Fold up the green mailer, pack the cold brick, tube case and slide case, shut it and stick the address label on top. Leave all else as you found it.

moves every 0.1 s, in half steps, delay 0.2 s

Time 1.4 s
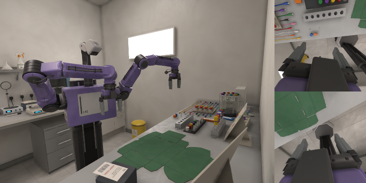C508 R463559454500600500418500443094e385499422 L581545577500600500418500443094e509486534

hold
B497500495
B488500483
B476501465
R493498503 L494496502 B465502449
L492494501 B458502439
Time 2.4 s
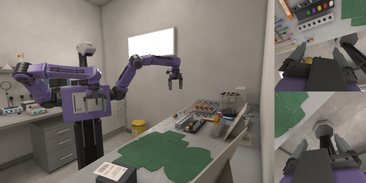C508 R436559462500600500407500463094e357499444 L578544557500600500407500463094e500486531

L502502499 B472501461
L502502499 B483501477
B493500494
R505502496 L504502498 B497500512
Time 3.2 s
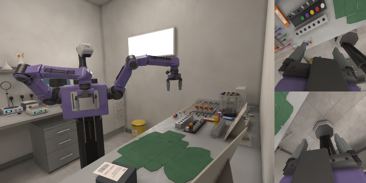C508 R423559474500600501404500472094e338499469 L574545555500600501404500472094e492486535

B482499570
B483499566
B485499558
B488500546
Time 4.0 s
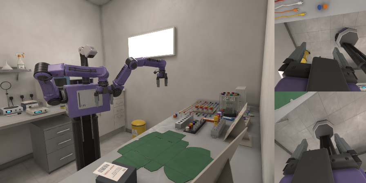C508 R443559501500600500418500443094e365499468 L560545625500600500418500443094e489486580

B531501543
L504504500 B540502555
B544502560
L501502502 B543502560
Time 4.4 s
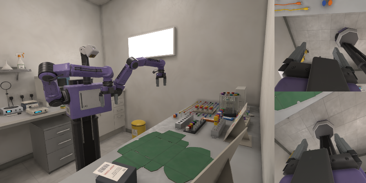C508 R454559498500600500423500436094e377499461 L560544632500600500423500436094e492486582

B538502553
B528501540
L497498503 B515501521
L498498501
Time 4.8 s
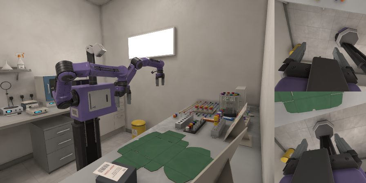C508 R478559497500600500435500424094e408499447 L559545647500600500436500424094e500486586

hold
hold
R499500498 L501500497
hold
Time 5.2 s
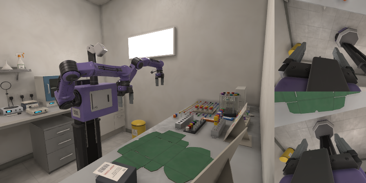C508 R479559497500600500437500422094e415499445 L558544649500600500437500422094e501486587

hold
hold
B500500500
R500500500
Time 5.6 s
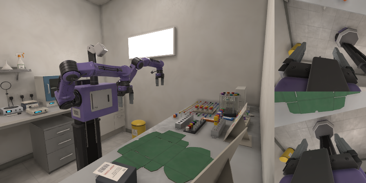C508 R480559497500600500437500422094e414499445 L559545649500600500437500422094e501486587

R507506495499504498500
R518512490500508494500
R529522481499514487500
R543532473499520483500
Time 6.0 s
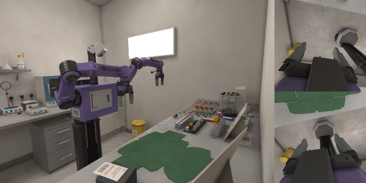C508 R480559497500600500436500423094e414499445 L558545649500600500437500422094e501486587

R554542464501528478500e503516486
R566550457502532473500e502520484
R575556451504538468500e500522480
R581562446506540463500e501528478
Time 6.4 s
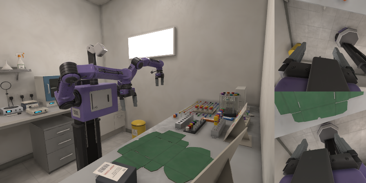C508 R487565493510599499428507431094e415501443 L558545649500600500437500422094e501486587

R585566444510544457500e500532474
R587566444515544453500e499534472
R590562447519542448500e497536473
R589550454527536445500e495534474
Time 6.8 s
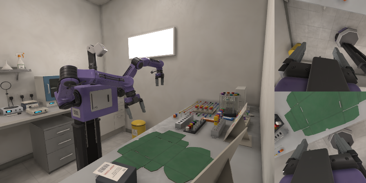C508 R501575484530595498417525450094e416505440 L558545649500600500437500422094e501486587

R587534463530528442500e492532475
R582510474534518438500e488526477
R574486490536506437500e484520478
R561460511539492438500e481512482
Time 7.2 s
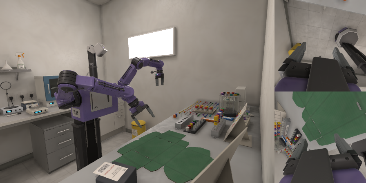C508 R516583477557582502421555473094e415511436 L558545649500600500437500422094e501486587

R542442532537474443500e479504485
R515434552534458453500e476498489
R486438565527444467500
R453456570519436483500e472492490
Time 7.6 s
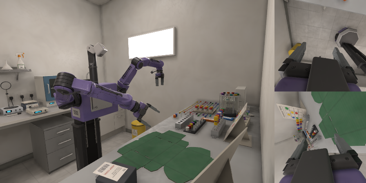C508 R526577478580556521446583484094e413513433 L558545649500600500437500422094e501486587

R427482563509434501500e471490493
R402516546497434519500e471490493
R387546520484438535500e472488496
R381568490471448545500e474488496
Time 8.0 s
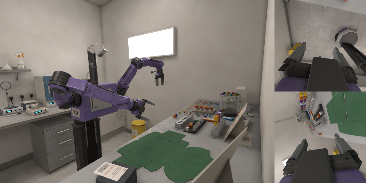C508 R519570489572544553461589478094e408511431 L558545649500600500437500422094e501486587

R378580458461460551500e478488499
R383584428452472555500e478488499
R392580404445482554500e480490498
R405570388441492551500e482492499
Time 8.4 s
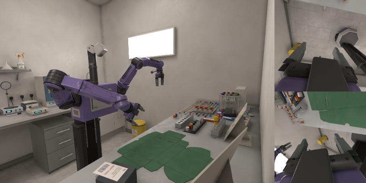C508 R499580487542567561451573453094e404510430 L558545649500600500437500422094e501486587

R418556378441500545500e485492500
R433542376442506538500e486492502
R445528384447508529500e488492503
R456518397453510522500e490492502
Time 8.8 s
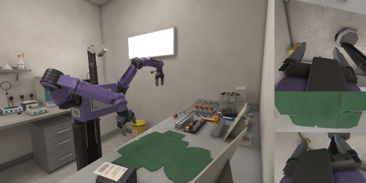C508 R484592470518591537438539432094e400509430 L558545649500600500437500422094e501486587

R467510416461508516500e494494500
R477504436471508512500e496496502
R487500458480504509500e498496501
hold
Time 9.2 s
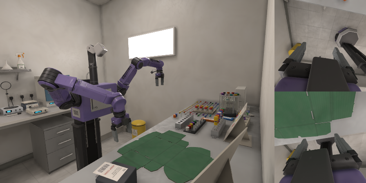C508 R477595453507599512431513429094e398508430 L558545649500600500437500422094e501486587

hold
hold
hold
L499502498
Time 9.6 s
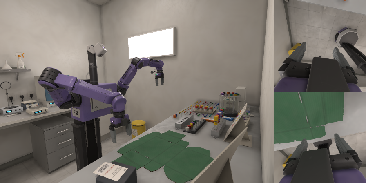C508 R476595449504600505430507429094e398507430 L558545649500600500437500422094e501486587

L500506496499500503500
L501518487499498507500e503502501
L502532475498498512500e505504502
L502546462498496516500e506506500
L501560450499496522500e509508501
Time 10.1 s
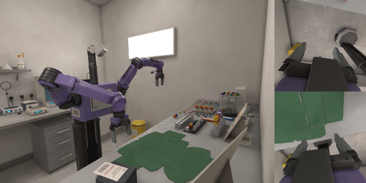C508 R476595449504600505430507429094e398507430 L558546648499600500437499422094e501486587

L500570437498496527500e512508502
L496580424501496532500e513510501
L495586411503498533500e513510501
L491590402508500535500e515512500
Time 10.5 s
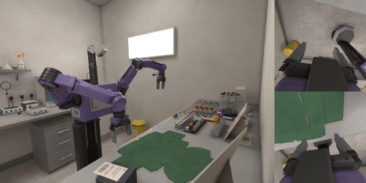C508 R476595449504600505430507429094e398507430 L559555641487599499439491421094e503487587

L488590390513504536500e515514500
L485586383518508533500e516514497
L482582375521512530500e514514498
L481574369525516524500e514512498
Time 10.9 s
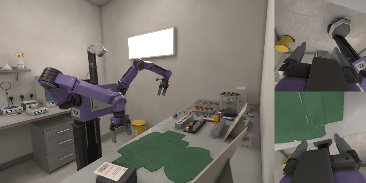C508 R476595449504600505430507429094e398507430 L558569625468595502443482420094e505489587

L481566363528520514500e514512498
L482556355530524505500e512512497
L484546350528528495500e510510498
L488534344523530484500e511510500
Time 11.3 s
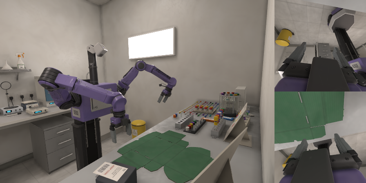C508 R476595449504600505430507429094e398507430 L555582604455587518439484422094e508491586

L490522337518530475500e511510500
L487516330508528468500e512512502
L480510324498524464500e514516503
L470506322487518464500e519520505
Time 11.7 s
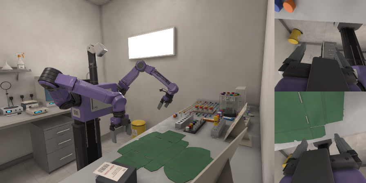C508 R476595449504600505430507429094e398507430 L553589579464585538426499432094e510493586

L460502324478510468500e523526508
L452496329470504476500e528532510
L447490338464498482500e530536514
L444482352460492489500e530538515
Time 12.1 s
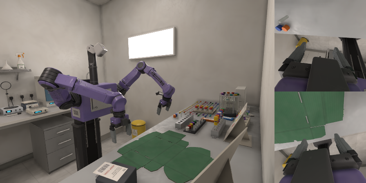C508 R476595449504600505430507429094e398507430 L549590551486591539420513441094e513496585

L445474369460488493500e527536517
L450468387462486497500e524534516
L455464404466488497500e520530516
L462462420470488500500e517528515
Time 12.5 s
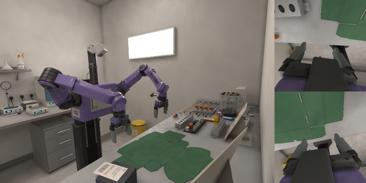C508 R476595449504600505430507429094e398507430 L541588525494598520423509437094e517502587

L471464436474488500500e514522513
L477468451478490500500e511518511
L483476466485492500500e508514508
L489486479
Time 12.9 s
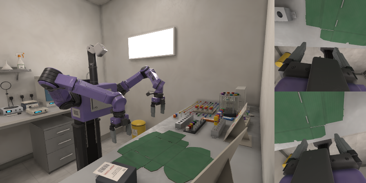C508 R476595449504600505430507429094e398507430 L534582511495600502427498431094e520506589

L495492489
hold
L500498500498500501500
hold
